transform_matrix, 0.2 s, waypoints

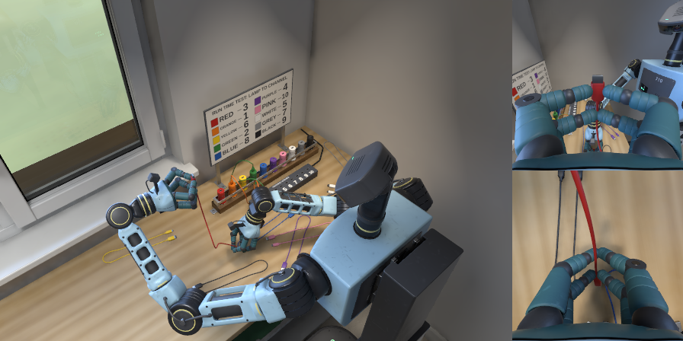R 437 131 57, 8 43 -90, 98 -17 0, 0, tips 18 -4 132, 19 7 132, -19 6 131, -19 -10 132. L 439 246 463, -15 -99 0, -99 15 0, 10, tips 19 13 108, 19 -13 108, -19 -6 109, -19 6 108. Base. Camera -286 624 1294, 56 -44 -70, -64 -77 -2
right matrix: 0.154 0.985 0.080 0.437 0.887 -0.174 0.428 0.131 0.435 0.005 -0.900 0.057; gripper: 0.000; thumb: 0.018 -0.004 0.132; index: 0.019 0.007 0.132; middle: -0.019 0.006 0.131; ring: -0.019 -0.010 0.132
left matrix: 0.004 -0.989 -0.150 0.439 0.004 0.150 -0.989 0.246 1.000 0.003 0.004 0.463; gripper: 0.010; thumb: 0.019 0.013 0.108; index: 0.019 -0.013 0.108; middle: -0.019 -0.006 0.109; ring: -0.019 0.006 0.108
base: 0.000 0.000 0.000

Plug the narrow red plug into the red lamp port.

right matrix: 0.159 0.983 0.088 0.448 0.887 -0.182 0.425 0.131 0.434 0.011 -0.901 0.108; thumb: 0.018 0.008 0.126; index: 0.019 -0.012 0.123; middle: -0.019 -0.010 0.124; ring: -0.019 0.006 0.124
left matrix: 0.001 -1.000 0.012 0.474 0.003 -0.012 -1.000 0.260 1.000 0.001 0.003 0.457; gripper: 0.000; thumb: 0.019 0.012 0.108; index: 0.019 -0.011 0.107; middle: -0.019 -0.003 0.106; ring: -0.019 0.003 0.106
